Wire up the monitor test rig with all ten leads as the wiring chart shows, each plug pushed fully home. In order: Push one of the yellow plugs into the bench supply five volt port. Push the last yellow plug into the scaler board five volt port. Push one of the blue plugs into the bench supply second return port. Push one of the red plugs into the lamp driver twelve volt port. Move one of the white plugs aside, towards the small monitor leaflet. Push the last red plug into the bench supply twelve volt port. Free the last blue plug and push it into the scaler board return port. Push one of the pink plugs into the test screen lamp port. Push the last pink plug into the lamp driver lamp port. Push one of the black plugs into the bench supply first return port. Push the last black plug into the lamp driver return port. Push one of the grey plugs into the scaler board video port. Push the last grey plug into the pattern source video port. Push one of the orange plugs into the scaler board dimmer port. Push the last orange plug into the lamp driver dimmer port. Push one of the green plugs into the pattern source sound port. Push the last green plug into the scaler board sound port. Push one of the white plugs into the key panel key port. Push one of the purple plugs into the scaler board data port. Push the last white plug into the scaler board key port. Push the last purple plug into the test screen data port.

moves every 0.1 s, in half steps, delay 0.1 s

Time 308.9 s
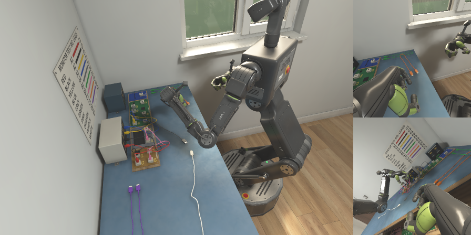C540 R553692544495508400400500505015t518526606i518568608m507543574r490540566l479539559e654699580 L497691504548586515529500404015t517474607i517432608m507456574r490460566l479461560e525688429

L503498500 B502494547
B502493553
B502493559
B502492564
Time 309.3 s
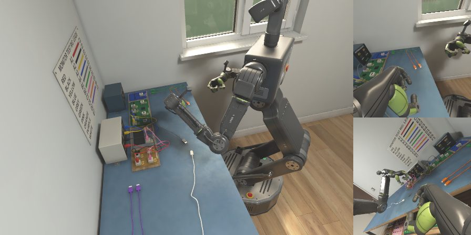C540 R548692538508508401400500492015t518526606i518568608m507543574r490540566l479539559e645699587 L498691491546586521542500409015t517474607i517432608m507456574r490460566l479461560e534688422

B503492569
B503491573
B503491576
B503490579
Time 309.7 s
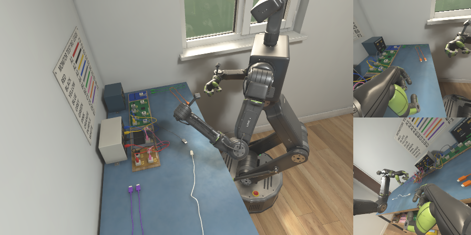C540 R542692527532508405405500468015t518526606i518568608m507543574r490540566l479539559e623699598 L504691470540586531562500422015t517474607i517432608m507456574r490460566l479461560e558688410

B503490581
B503490583
B503490584
B503490585
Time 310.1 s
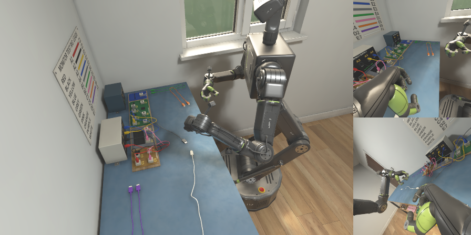C540 R539692515554508416416500446015t518526606i518568608m507543574r490540566l479539559e599699603 L516691450531586540580500440015t517474607i517432608m507456574r490460566l479461560e583688405

B503490585
B503489585
B503489583
B503490581
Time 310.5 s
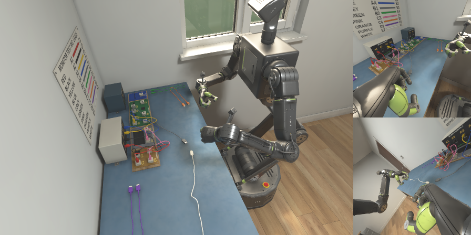C540 R538692501573508433432500426015t518526606i518568608m507543574r490540566l479539559e575699602 L534691433519586547592500462015t517474607i517432608m507456574r490460566l479461560e609688406

B503491578
B503491576
B503491572
B503492568
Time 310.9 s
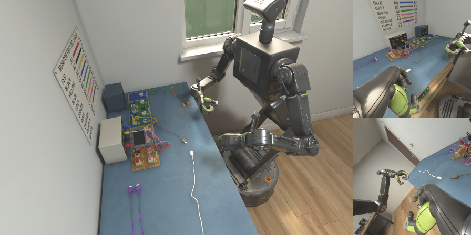C540 R541692489587508451451500413015t518526606i518568608m507543574r490540566l479539559e554699596 L552691421508586550599500484015t517474607i517432608m507456574r490460566l479461560e632688413

B502492563
B502493558
B502494552
B502494546
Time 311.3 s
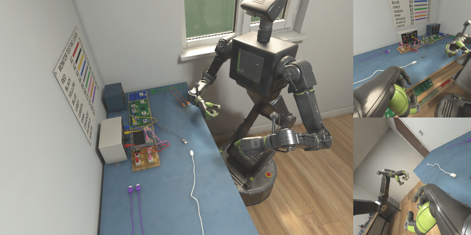C540 R545692482593508465465500406015t518526606i518568608m507543574r490540566l479539559e542699590 L566691416500586550600500499015t517474607i517432608m507456574r490460566l479461560e644688419

B501495540
B501496534
B501497527
B500497519
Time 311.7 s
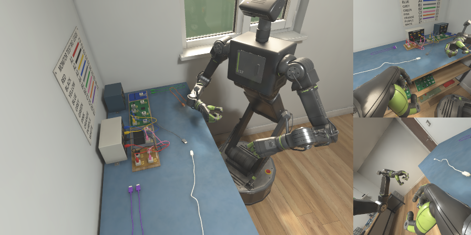C540 R548692476597508476476500403015t518526606i518568608m507543574r490540566l479539559e532699583 L576691414495586550599500511015t517474607i517432608m507456574r490460566l479461560e655688427

B500498512
hold
hold
hold
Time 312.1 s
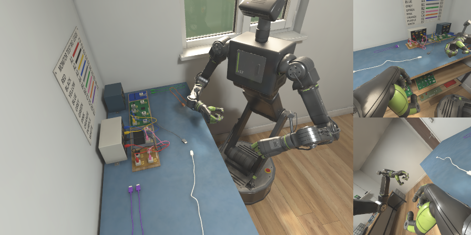C540 R549692475597508479479500402015t518526606i518568608m507543574r490540566l479539559e529699581 L579691414493586550599500514015t517474607i517432608m507456574r490460566l479461560e658688429

hold
R477504501504502505500
R451512500508504513500
R428518498517510524500
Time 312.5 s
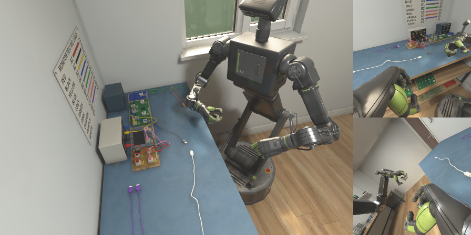C540 R545693475597512478478501402015t518526606i518568608m507543574r490540566l479539559e528699581 L579691414493586550599500514015t517474607i517432608m507456574r490460566l479461560e658688429

R412522496527516534500
R406522497532522542500
R411522498531526546500
R416522497529532545500
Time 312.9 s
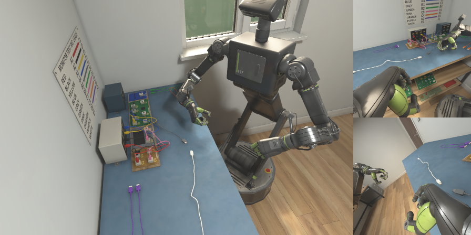C540 R526699474587541471464513408015t518526606i518568608m507543574r490540566l479539559e515691582 L579691414493586550599500514015t517474607i517432608m507456574r490460566l479461560e658688429

R418520498526536546500
R418522498522540545500
R418528498519542543500
R416536497515542538500
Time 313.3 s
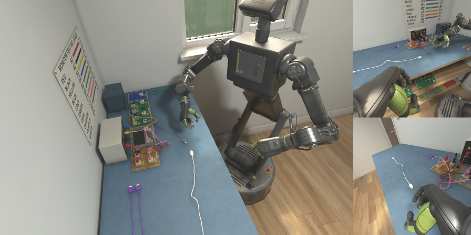C540 R507705473559571462436512424015t518526606i518568608m507543574r490540566l479539559e508685584 L579691414493586550599500514015t517474607i517432608m507456574r490460566l479461560e658688429

R419540497510538534500
R432542499507526525500
R450536499504516515500
R473522500503508507500
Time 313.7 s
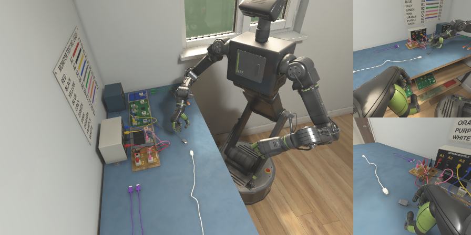C540 R490714472533584456419501442015t518526606i518568608m507543574r490540566l479539559e510688582 L579691414493586550599500514015t517474607i517432608m507456574r490460566l479461560e658688429

hold
hold
R502498501
R502500497
R509506477500496500500
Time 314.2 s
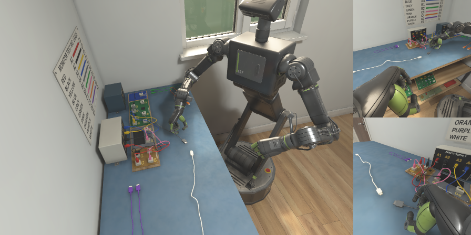C540 R488716472530585456417500444015t518526606i518568608m507543574r490540566l479539559e511689581 L579691414493586550599500514015t517474607i517432608m507456574r490460566l479461560e658688429

R516512457500492500500
R519524449499490502500
R515536454499490502500
R510532475500494500500
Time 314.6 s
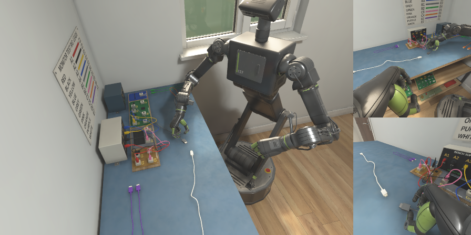C540 R490719464532585458420500440015t518526606i518568608m507543574r490540566l479539559e511692574 L579691414493586550599500514015t517474607i517432608m507456574r490460566l479461560e658688429

R505520493
R500514503
R500508503
R500502503
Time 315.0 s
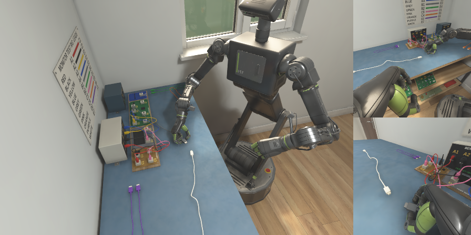C540 R491725461533585459422500438015t518526606i518568608m507543574r490540566l479539559e512693570 L579691414493586550599500514015t517474607i517432608m507456574r490460566l479461560e658688429

hold
Ri499500500
Rt499500500
hold
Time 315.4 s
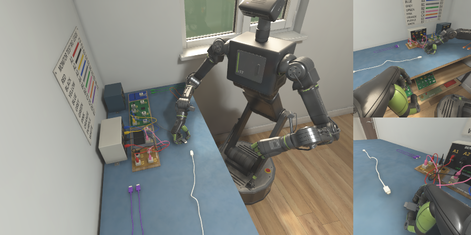C540 R491725461533585458422500438015t518526606i517568607m507543574r490540566l479539559e513693570 L579691414493586550599500514015t517474607i517432608m507456574r490460566l479461560e658688429

R498500506
R497500508
hold
hold
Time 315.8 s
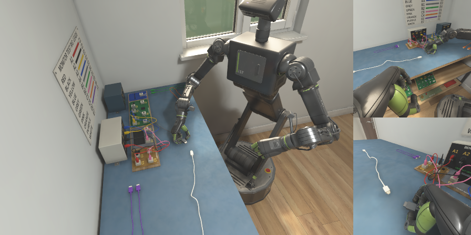C540 R491725461533585459422500438015t517526606i517568607m507543574r490540566l479539559e512693571 L579691414493586550599500514015t517474607i517432608m507456574r490460566l479461560e658688429

R498500503
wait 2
Rt500505500i500496500
hold
Ri500495500
Ri501495500
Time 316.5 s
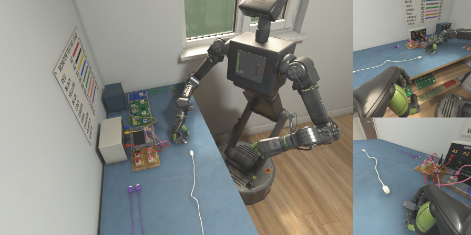C540 R491725461533585459422500438010t518530606i518565607m507543574r490540566l479539559e512693571 L579691414493586550599500514015t517474607i517432608m507456574r490460566l479461560e658688429

hold
Rt500499499i500498499
Rt500505498i501494498m500500498r500500498l500501499
Rt501509496i502490495m500500497r500500497l501500497
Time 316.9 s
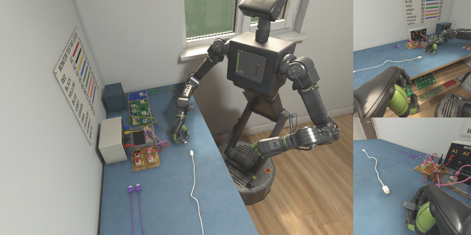C540 R491725461533585459422500438008t518530606i518562607m507543574r490540566l479539559e512693571 L579691414493586550599500514015t517474607i517432608m507456574r490460566l479461560e658688429

Rt501510496i502490495m500500497r500500497l501501497
Rt501511496i502489495m500500497r500500497
Rt501507498i501492497m500500497r500500497l500500498
Rt501508497i501491496m500500497r500500497l500500498
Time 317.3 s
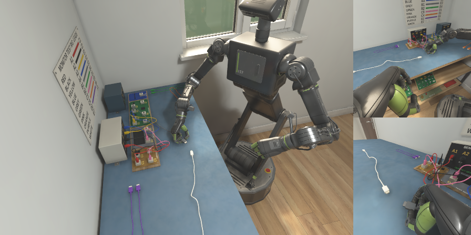C540 R490725461533585459422500438007t518531606i519562608m507544570r490540562l479540556e512693571 L579691414493586550599500514015t517474607i517432608m507456574r490460566l479461560e658688429

Rt500509496i501490495m500500497r500500497l500500498
R502484501500502500500t501513494i502486493m500500497r500500497l500501498
R500458503500508500500t501514493m500500497l500501498
R494434515498522499500t501513494m500500497r500501498l500501498
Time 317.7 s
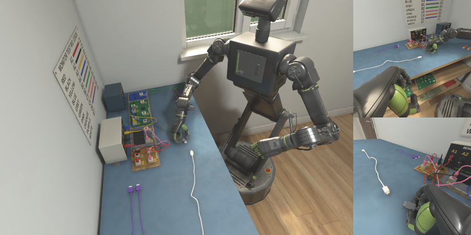C540 R491723462532585458421500439007t518531607i518562608m507544566r490540559l479540553e512693571 L579691414493586550599500514015t517474607i517432608m507456574r490460566l479461560e658688429

R487426540500544497500t500509496i502490495r500501498l500501498
R480438567501558496500t500510495i502489494m500501498
R473460584500564493500t500512494i502488493r499501499
R470480591500566493500t501513494i503487493m500501499
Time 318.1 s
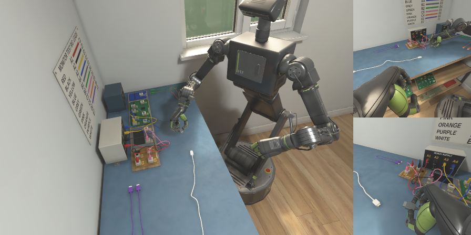C540 R487710471519584449405502468007t518531607i518562608m507544563r490541557l478542551e516695574 L579691414493586550599500514015t517474607i517432608m507456574r490460566l479461560e658688429

R467488595500566493500t501514493i503485492r499502499
R466490596501566491500t501515492i503485491
R464492599503566492500e532508518
R463492604503564495500e526506516
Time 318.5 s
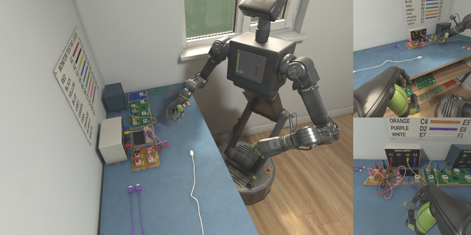C540 R479707491498583445402508516007t518531607i518562608m507545562r490543556l478542551e526698580 L579691414493586550599500514015t517474607i517432608m507456574r490460566l479461560e658688429

R462490608504564498500e521504515
R461490610506560499500
R459490610506556502500
R459490610505552503500
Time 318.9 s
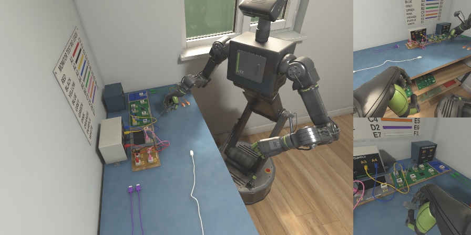C540 R470705514476585453418509557007t518531607i518562608m507545562r490543556l478542551e531699583 L579691414493586550599500514015t517474607i517432608m507456574r490460566l479461560e658688429

R459490610504548505500e511492525
R459490610504544505500e508488530
R454490610505540506500e508488530
R443488602504534508500e499488522
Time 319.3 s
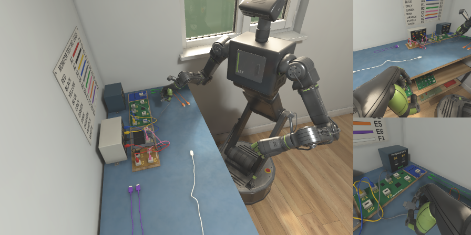C540 R460703538459584465442505581007t518531607i518562608m507545562r490543556l478542551e534698589 L579691414493586550599500514015t517474607i517432608m507456574r490460566l479461560e658688429

R429488587501530508500e482488512
R411488567501526508500e462488495
R397486545501524508500e440486477
R388484526500520507500e428482466
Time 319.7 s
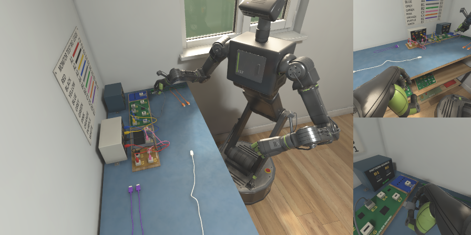C540 R440700556447582477463501593007t518531607i518562608m507545562r490543556l478542551e527694590 L579691414493586550599500514015t517474607i517432608m507456574r490460566l479461560e658688429

R385484514501518506500e422478457
R384488508501516506500e423474453
R383494506500512507500e427470451
R392514504500510507500e440474453
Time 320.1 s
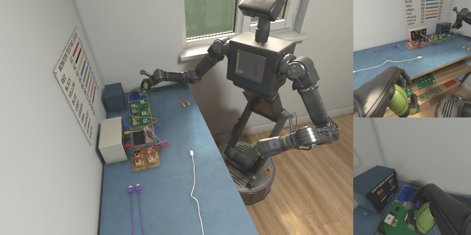C540 R415698559441579484474500597007t518531607i518562608m507545562r490543556l478542551e511689580 L579691414493586550599500514015t517474607i517432608m507456574r490460566l479461560e658688429

R408542498499508504500
R433558494499506504500
R457558492
R479544492
